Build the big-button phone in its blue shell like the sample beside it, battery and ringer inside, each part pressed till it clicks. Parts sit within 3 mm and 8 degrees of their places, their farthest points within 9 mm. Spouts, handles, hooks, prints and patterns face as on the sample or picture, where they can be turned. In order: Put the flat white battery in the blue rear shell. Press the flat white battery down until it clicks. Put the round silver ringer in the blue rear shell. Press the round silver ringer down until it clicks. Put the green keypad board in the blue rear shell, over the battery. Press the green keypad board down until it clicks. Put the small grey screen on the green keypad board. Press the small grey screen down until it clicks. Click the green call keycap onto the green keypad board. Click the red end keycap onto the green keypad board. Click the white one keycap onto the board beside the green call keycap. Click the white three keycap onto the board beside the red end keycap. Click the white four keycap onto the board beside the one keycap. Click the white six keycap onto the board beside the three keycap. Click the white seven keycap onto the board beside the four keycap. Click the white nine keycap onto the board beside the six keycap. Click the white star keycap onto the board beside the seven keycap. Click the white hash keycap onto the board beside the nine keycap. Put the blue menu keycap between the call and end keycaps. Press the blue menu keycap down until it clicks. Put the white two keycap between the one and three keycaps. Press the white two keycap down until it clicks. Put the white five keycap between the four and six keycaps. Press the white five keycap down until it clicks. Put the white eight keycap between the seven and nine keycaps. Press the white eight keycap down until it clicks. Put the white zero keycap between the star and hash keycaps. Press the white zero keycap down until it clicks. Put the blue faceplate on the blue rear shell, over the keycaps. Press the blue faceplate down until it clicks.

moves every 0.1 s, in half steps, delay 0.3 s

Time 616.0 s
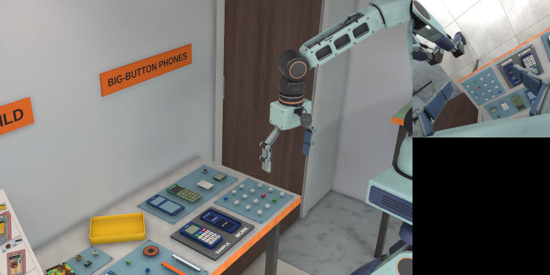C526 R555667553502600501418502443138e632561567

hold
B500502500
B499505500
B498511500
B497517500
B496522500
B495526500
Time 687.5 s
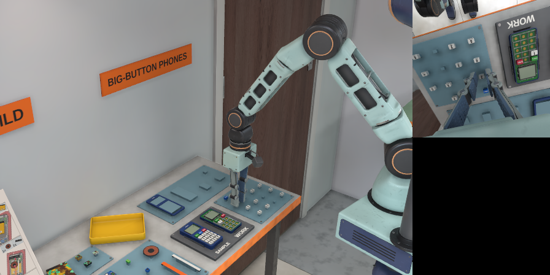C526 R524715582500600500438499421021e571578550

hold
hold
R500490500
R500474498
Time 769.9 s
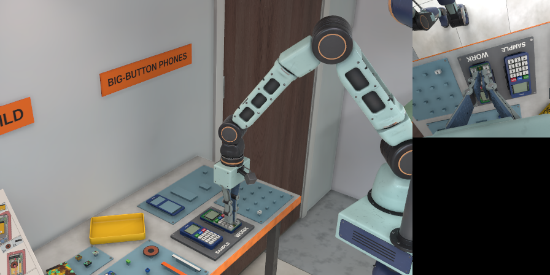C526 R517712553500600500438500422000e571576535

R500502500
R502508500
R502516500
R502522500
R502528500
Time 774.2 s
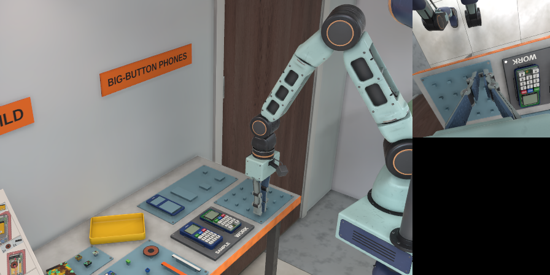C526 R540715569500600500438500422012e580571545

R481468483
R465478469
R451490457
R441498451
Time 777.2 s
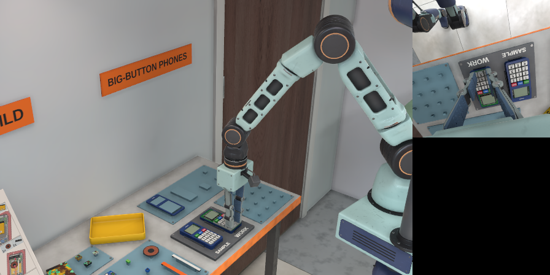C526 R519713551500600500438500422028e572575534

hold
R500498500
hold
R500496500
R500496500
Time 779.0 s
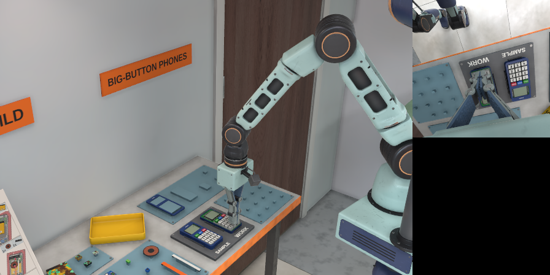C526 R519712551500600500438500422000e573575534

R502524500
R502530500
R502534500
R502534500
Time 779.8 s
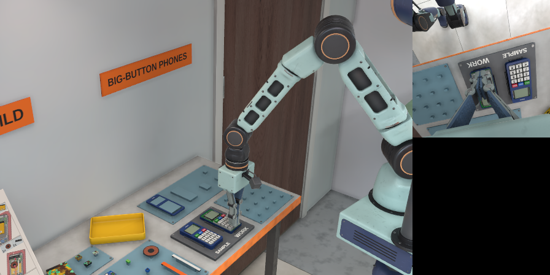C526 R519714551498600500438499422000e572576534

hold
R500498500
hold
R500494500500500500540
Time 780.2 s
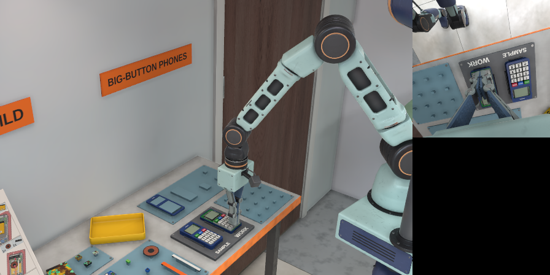C526 R519713551500600500438500422000e573575534

R498484500500500500540
R487476506500500500540
R470478515500500500540
R448488529500500500540
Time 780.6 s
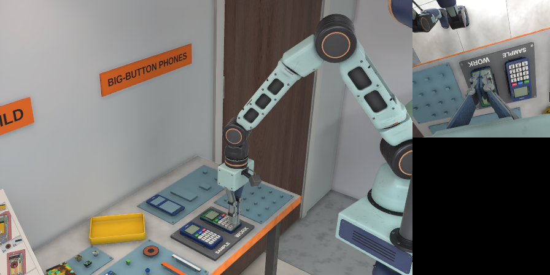C526 R519711551500600500438500422006e574574534

R424496543500500500536
R409500549
R407502550
R409502549
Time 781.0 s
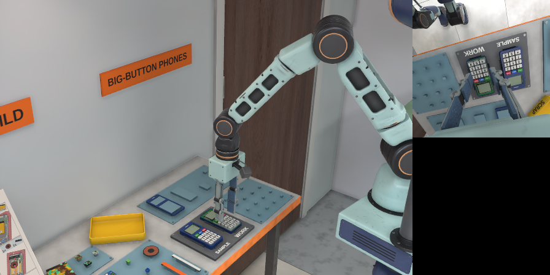C526 R508708557500600500438500422060e569578537

R407502551
R405502550
R405500550
R416504546
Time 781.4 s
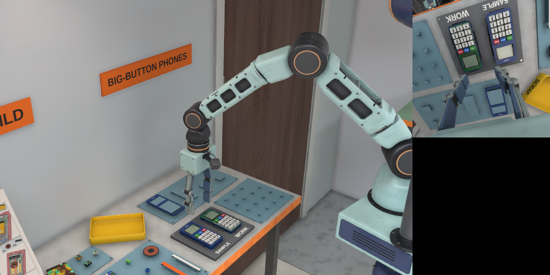C526 R488708568500600499438500422068e557591543

R431510537
R452514526
R470516515
R485514507
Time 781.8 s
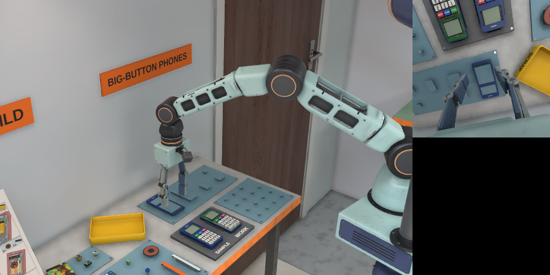C526 R471709577501600499438500422068e547608549

R494508501
R498504500
hold
hold
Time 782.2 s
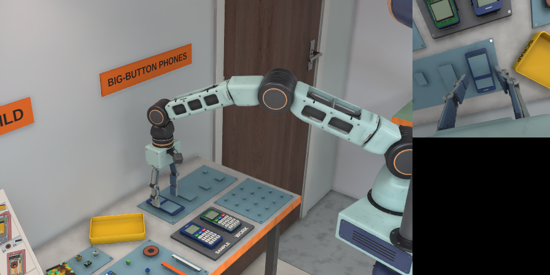C526 R466712580500600499438500422068e545614551

hold
R500508500
R500516500
R500520500
R500514500
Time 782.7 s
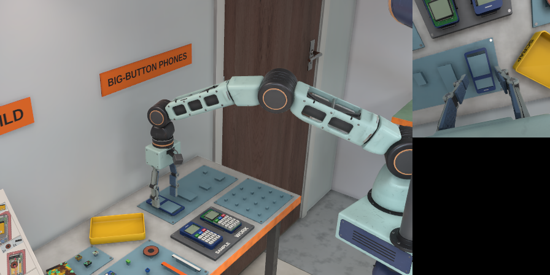C526 R466713580499600500438499422068e545614551

R500508500
R500504500
hold
R500502500
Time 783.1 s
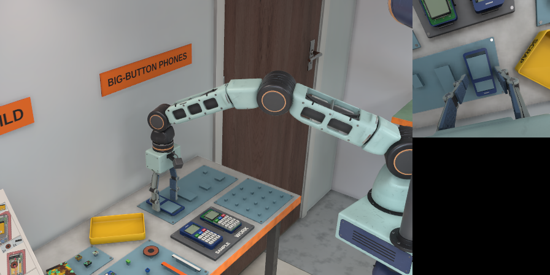C526 R466716580499600500438499422068e544615551

hold
hold
R500500500500500500483
hold
hold
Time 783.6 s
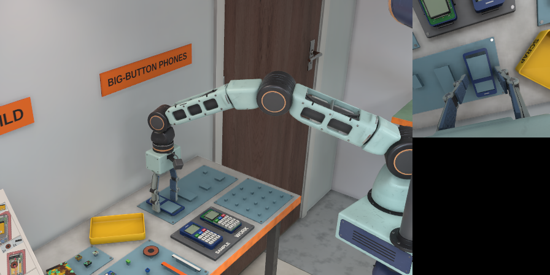C526 R466716580499600500438499422068e544615552

hold
hold
hold
R500496500500500500493
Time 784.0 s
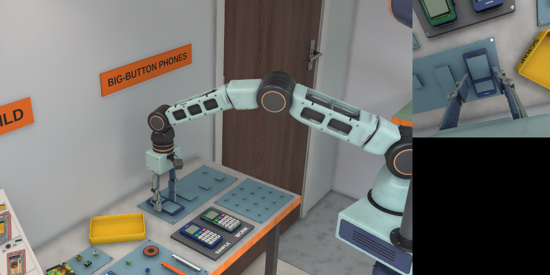C526 R466716580499600500438499422055e544615552

R500480500500500500504
R504464497
R520462489
R543468479
R568482469e535422466
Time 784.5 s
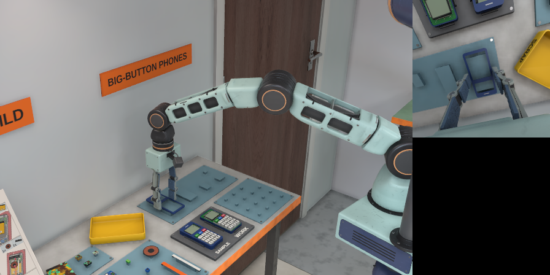C526 R467712580499600500438499422055e545613551

R585492460e543418463
R594500454
R596500454
R596500454
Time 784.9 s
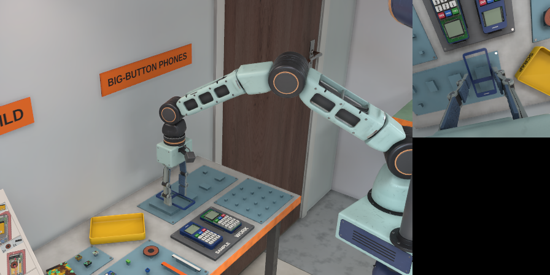C526 R480708573499600500438499422055e553596545

R592500455
R577506463
R558510472
R536512482
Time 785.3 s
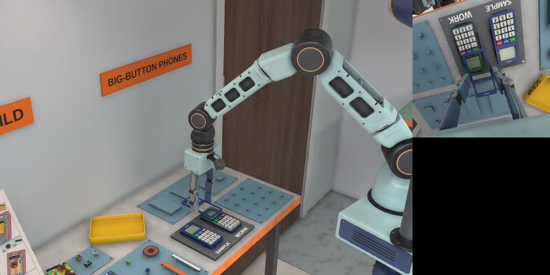C526 R500708563498600500438499422055e564582539

R520512489
R509512494
R502508500
hold
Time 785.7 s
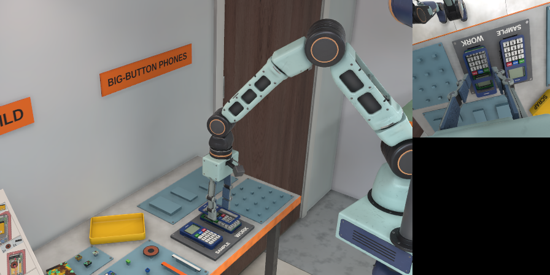C526 R509710559499600500438499422055e568578537

hold
hold
R500508500
R500514500
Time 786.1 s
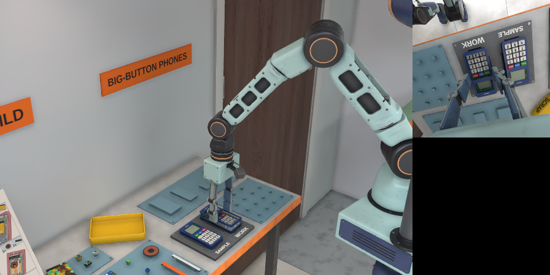C526 R509711559500600500438499422055e568579538

R500514500
R500512500
hold
R500504500
hold
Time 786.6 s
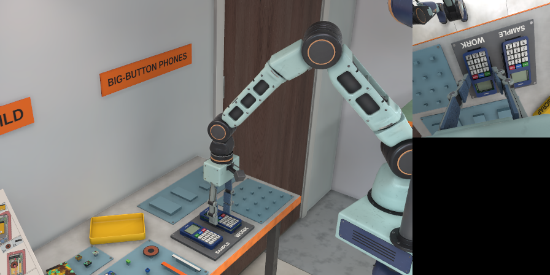C526 R509714559500600500438499422055e566580538

hold
R500500500498500500513
hold
R500500502500500500500
hold
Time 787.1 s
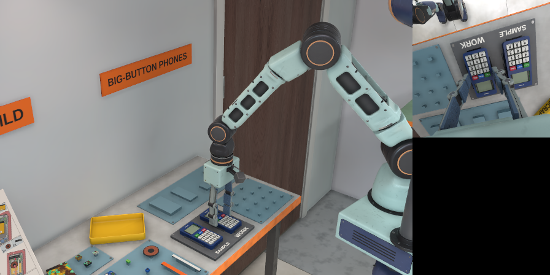C526 R509714559499600499438499422055e566580538

hold
R500494500
R498488502
R489488510
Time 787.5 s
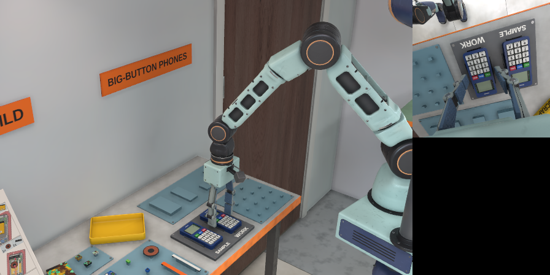C526 R509714559499600499438499422068e566580538

R480492515
R480498515
R487500510
R492500503
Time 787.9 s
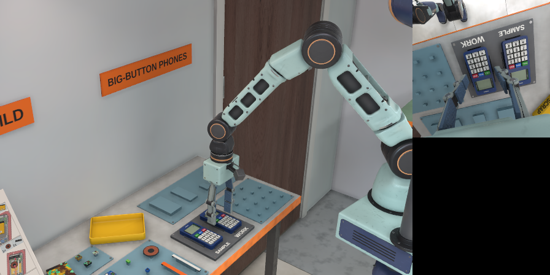C526 R508712560499600499438499422068e566580539

hold
hold
hold
R500500500500500500460
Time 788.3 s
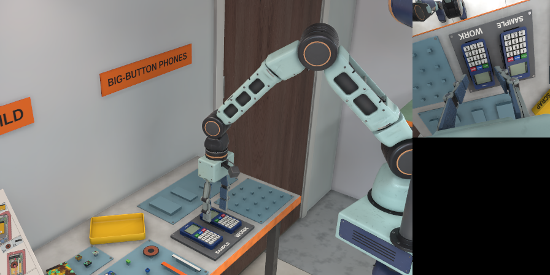C526 R505712562499600499438499422068e565582540

R500500500500500500460
R500500500500500500460
R500500500500500500460
R500500500500500500460
R500500500500500500464
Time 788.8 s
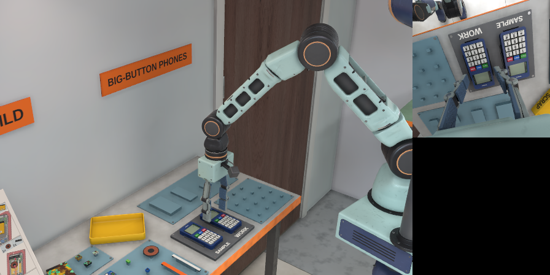C526 R505712562499600499438499422055e565582540

hold
hold
hold
hold
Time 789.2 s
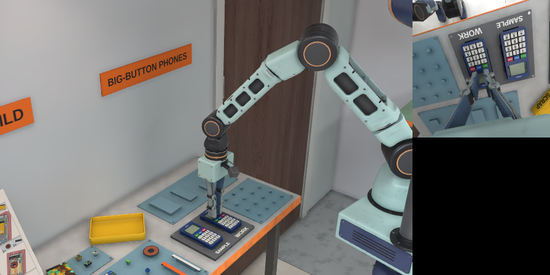C526 R505712562499600499438499422000e565582540

R500502500
R500506500502500500500
R500516500
R502524500
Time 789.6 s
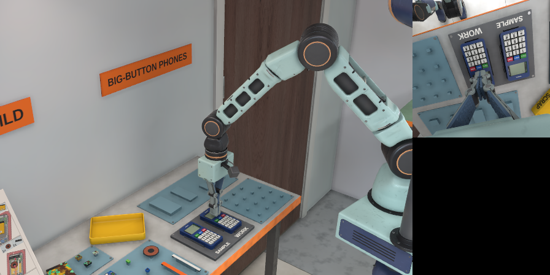C526 R505712562499600499438499422000e565582540

R502528500
R502532498
R504538497
R504540497
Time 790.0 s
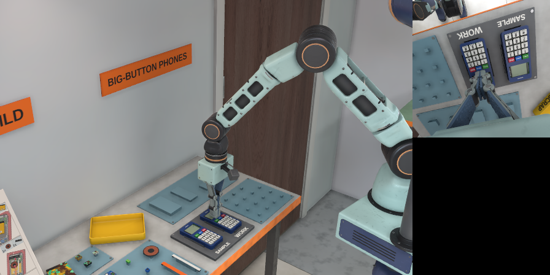C526 R505714562499600500438499422000e564583540

R502528498
R502504500
R502492500
hold
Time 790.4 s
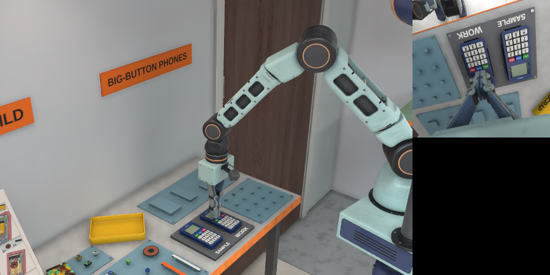C526 R505714562499600500438499422000e563583540

R500494500
hold
hold
R500486498500500500540
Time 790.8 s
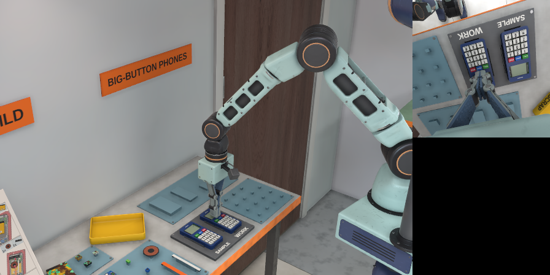C526 R506713562500600500438500422000e565582539

R501468496500500500540
R506446489500500500540
R513434480500500498540
R513434478500500500540
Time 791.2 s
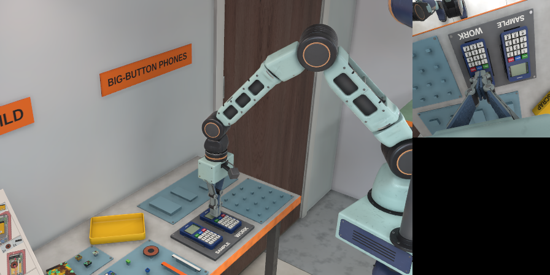C526 R505711561500600500438500422004e566580539

R511444478500500500540
R508460487500500498540
R505476493
R502490498
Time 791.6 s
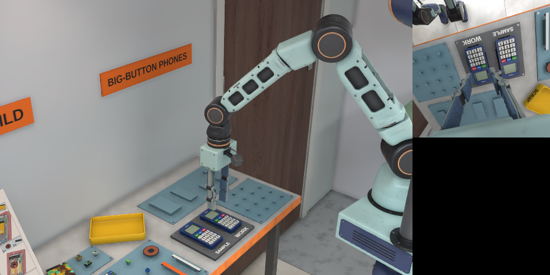C526 R508698557499600500438499422057e575573536

hold
hold
hold
hold
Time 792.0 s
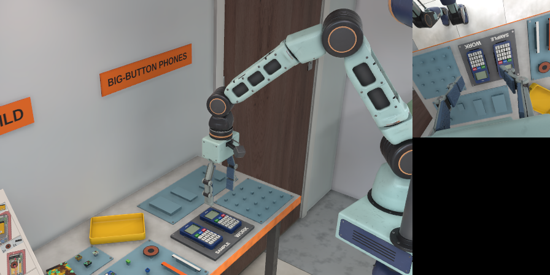C526 R509693556500600500438500422090e577572535

hold
hold
hold
hold
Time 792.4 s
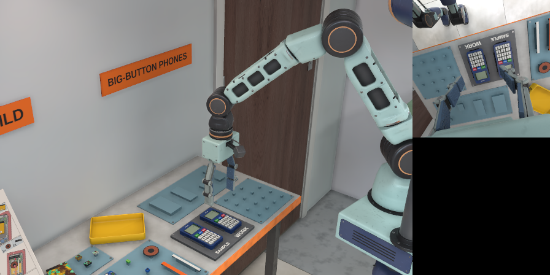C526 R509693556500600500438500422090e577572535

hold
hold
hold
hold
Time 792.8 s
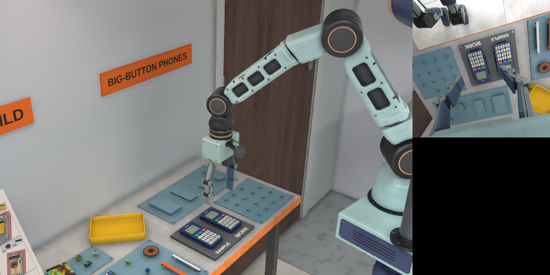C526 R509693556500600500438500422090e577572535

done
